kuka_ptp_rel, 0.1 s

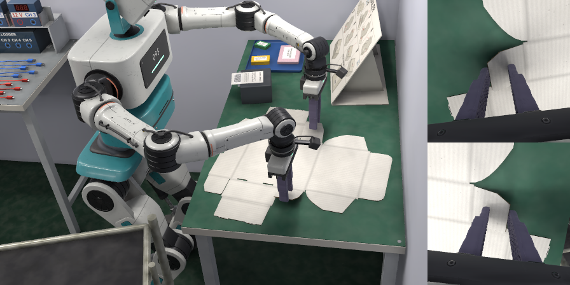R joints 88 34 -92 72 -88 84 -136, 565 -204 40, 0 8 -100, -10 -99 -8, 31. L joints 87 18 -91 57 -87 84 -147, 596 130 41, -1 -8 -100, -9 -99 8, 31. Torso joints 305. Base. Camera 814 -1303 1118, -29 73 -61, 95 28 -12

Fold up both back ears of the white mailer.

R: PTP_REL {A1 0.58, A2 -0.52, A3 0.70, A4 -0.12, A5 0.67, A6 0.43, A7 0.59}
R: GRIP(29.5)
L: PTP_REL {A1 0.60, A2 -0.72, A3 0.67, A4 -0.59, A5 0.78, A6 0.69, A7 0.14}
L: GRIP(29.7)
